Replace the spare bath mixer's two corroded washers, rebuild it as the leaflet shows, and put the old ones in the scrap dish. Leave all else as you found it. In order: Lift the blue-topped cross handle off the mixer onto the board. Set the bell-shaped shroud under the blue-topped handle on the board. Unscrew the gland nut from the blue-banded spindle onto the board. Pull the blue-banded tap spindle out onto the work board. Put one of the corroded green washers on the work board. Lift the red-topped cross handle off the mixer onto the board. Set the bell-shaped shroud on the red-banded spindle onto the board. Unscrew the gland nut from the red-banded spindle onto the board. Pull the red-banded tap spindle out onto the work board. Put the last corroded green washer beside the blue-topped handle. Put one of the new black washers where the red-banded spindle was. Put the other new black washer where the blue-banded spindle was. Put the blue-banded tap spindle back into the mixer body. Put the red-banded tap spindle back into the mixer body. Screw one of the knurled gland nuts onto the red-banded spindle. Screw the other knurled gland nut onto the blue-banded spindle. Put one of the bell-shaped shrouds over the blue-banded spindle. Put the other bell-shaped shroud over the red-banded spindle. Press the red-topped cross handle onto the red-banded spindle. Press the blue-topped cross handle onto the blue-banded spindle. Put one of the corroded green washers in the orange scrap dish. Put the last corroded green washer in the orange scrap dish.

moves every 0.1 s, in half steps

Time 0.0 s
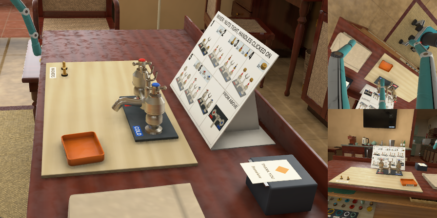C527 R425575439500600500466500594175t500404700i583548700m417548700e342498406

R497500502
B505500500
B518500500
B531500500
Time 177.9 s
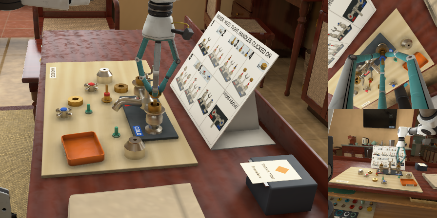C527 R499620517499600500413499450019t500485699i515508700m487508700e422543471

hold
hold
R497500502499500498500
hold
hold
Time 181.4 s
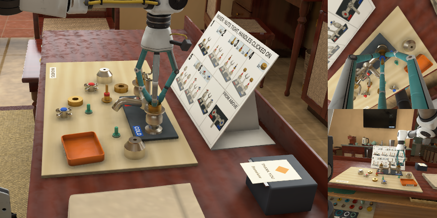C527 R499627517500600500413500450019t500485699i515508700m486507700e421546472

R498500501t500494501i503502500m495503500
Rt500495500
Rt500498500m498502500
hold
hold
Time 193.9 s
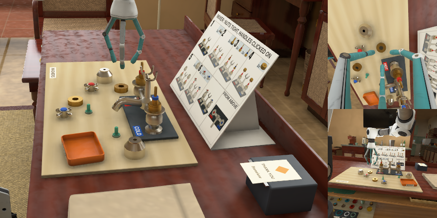C527 R472626581500600499588500453053t500467699i529517699m472516699e427547505

R491562511502454499500
R495542503500456500500
R496522501500470500500
hold
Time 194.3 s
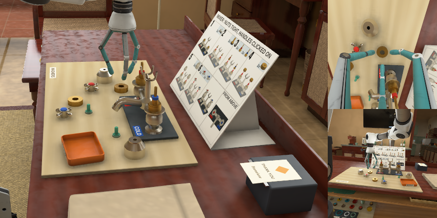C527 R470637583500600500598500481053t500467699i529517699m472516699e426550507

hold
hold
R498520501
R498538501
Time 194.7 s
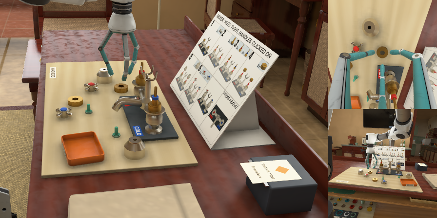C527 R470638583500600500598500482053t500467699i529517699m472516699e426550507

R497554502
R498554501
R497546500
R498532501
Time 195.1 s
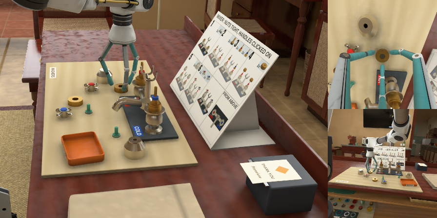C527 R470647583500600500598500482053t500467699i529517699m472516699e424554510

R497518502
hold
hold
Rt500502500i498499500m502499500
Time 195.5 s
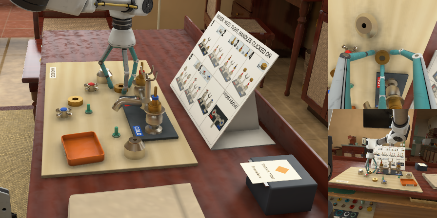C527 R470649583500600500598500482053t500467699i529517699m472516699e424555510

Rt500504500i496498500m504498500
Rt500504500
Rt500504500i496498500m504498500
Rt500504500i496498500m504498500
Rt500504500i496498500m504497500
Rt500501500i499499500m501499500
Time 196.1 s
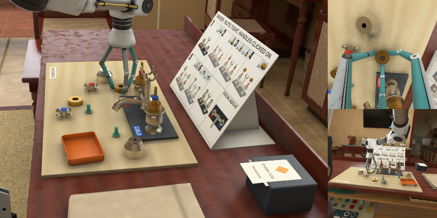C527 R470649583500600500598500482043t500472700i524514700m476514700e424555510

Rt500506499i493495498m508495498
Rt500511497i486491496m515491495
Rt500514496i483490494m518489494
hold
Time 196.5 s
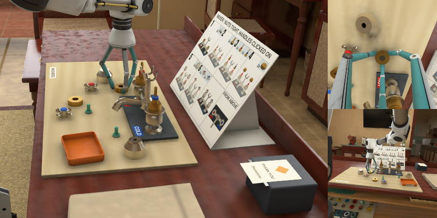C527 R470649583500600500598500482040t500473699i523513699m477514699e424555510

hold
R498496501
R497486500500498500500
R499464498500490500500
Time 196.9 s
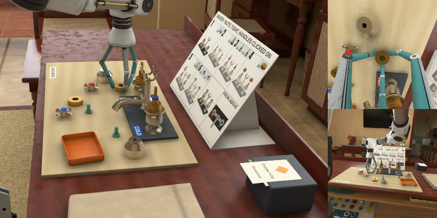C527 R470648583500600500599500483040t500474699i522513699m477514699e424554510

R499440498500480500500
R503412493500474500500
R508394487500472500500
R517386476500472500500e519454467
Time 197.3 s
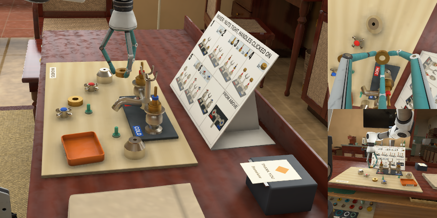C527 R472632582500600500600500498040t500474699i522513699m477514699e427548505

R523388467500472500500
R533396453498472501500
R542410438498470501500
R551430430498472501500
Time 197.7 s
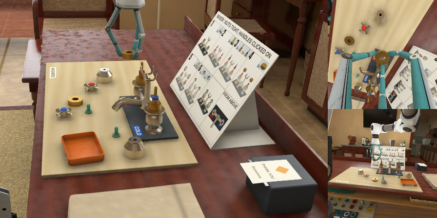C527 R477616574500600500599500514040t500473699i522513699m477514699e430540498

R556454424500472500500
R548486432500472500500i485492496m516487495
R538516446500474500500
R519544472498482501500m515486494
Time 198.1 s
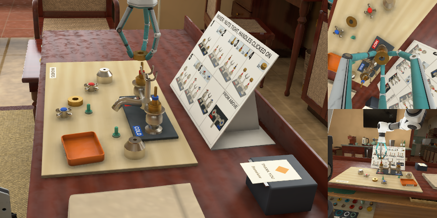C527 R486611562500600501595500531040t500473699i521513699m477515700e430536492

R508560487
R499556498499496498500
R497542500
R497522502i488492496
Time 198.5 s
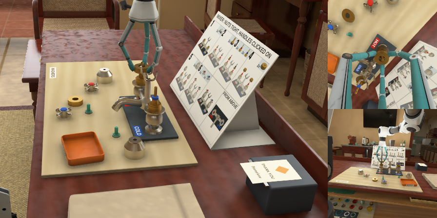C527 R488621560500600500594500535040t500473699i520513699m476514699e429539493

R497510502
R497502502
hold
hold
R498502504
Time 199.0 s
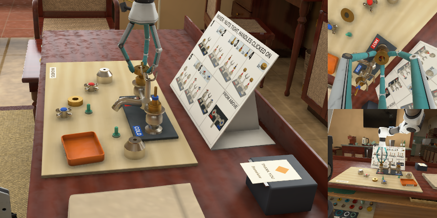C527 R488622560500600500594500535040t500473699i521513699m476514699e429540493

R499504506
R499508506
R497510502m516486494
R496510501
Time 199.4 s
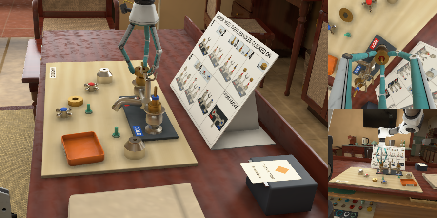C527 R488624561500600500594500535040t500473699i520513699m476514699e429540494

R497508500
R497506500
hold
hold
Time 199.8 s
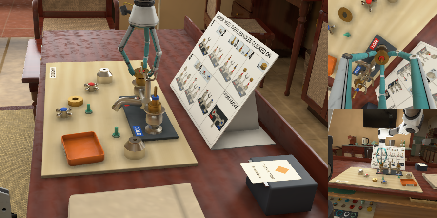C527 R488625561500600500594500535040t500473699i520513699m476514699e429541494

hold
R498504501
R498508501i489491497m516486494
R497512502
R496512501
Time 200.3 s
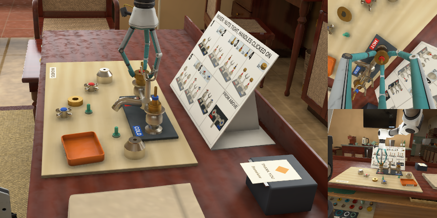C527 R488626561500600500594500535040t500473699i521512699m476513699e429541495

R496512501
R498510501
R498508501
hold
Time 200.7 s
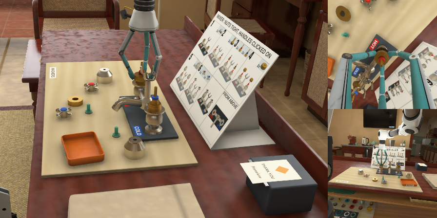C527 R488628561500600500594500535040t500473699i521512699m476513699e428542495

hold
R497502502500544500500
R497502502500590500500t499514497i490493497m517485494
R497502502500620500500
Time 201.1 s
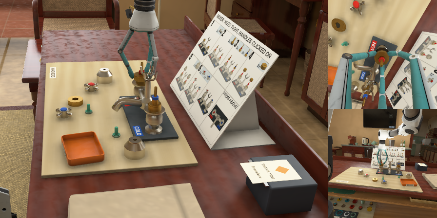C527 R488628561500600500600500503040t500473699i521512699m476514699e428542495

R497502502500628500500
R497502502499628498500
R495502503499630498500e494516502
R495502503499630498500
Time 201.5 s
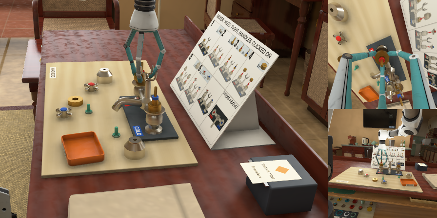C527 R488628560500600500572500430040t500473699i521513699m476514700e428544495

R495502503502630499500
R495500503502628499500
R495500503500628500500
R495502506500628500500
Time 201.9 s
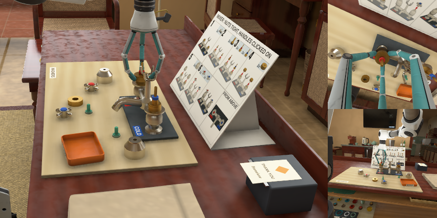C527 R488628560500600500500500400040t500474699i522513699m477514699e427546495

R495502506500630500500t499513496m515484493
R495500506500630500500
R496500505500628500500
R497500507500628500500
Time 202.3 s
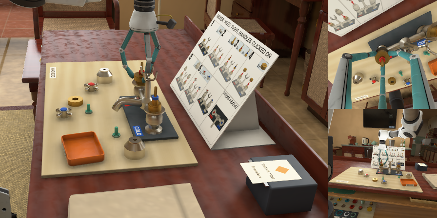C527 R488628560500600500428500430040t500474698i523513699m477515699e426548495

R497500507500628500500
R497500507500630500500e494516509
R497500507500630500500t499512497i488493496m514482494
R497500507500630500500
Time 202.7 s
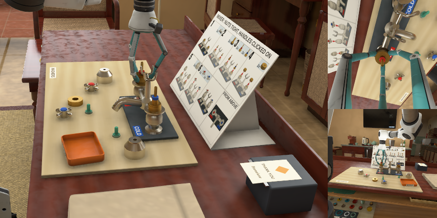C527 R488628560500600500400500504040t500474698i523513699m478515699e425550496

R497500507500628500500
R497500507500628500500i487494496
R499500506502628499500
R499500506500630497500
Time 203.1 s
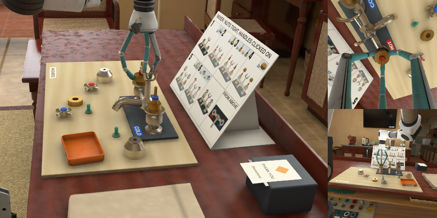C527 R488628560500600500433500574040t500473698i523512699m478514699e425552497

R499498506500630500500
R499498506500630500500i487496497m514482494e492518513
R500498503500628500500
R500498503500628497500m514484494
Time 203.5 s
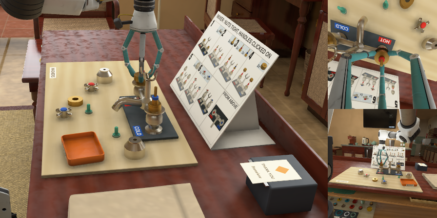C527 R488628560499600500506500600040t500472699i522512699m477512699e423555498

R500500503500622497500
R500500503502586499500
hold
R498498501500512500500
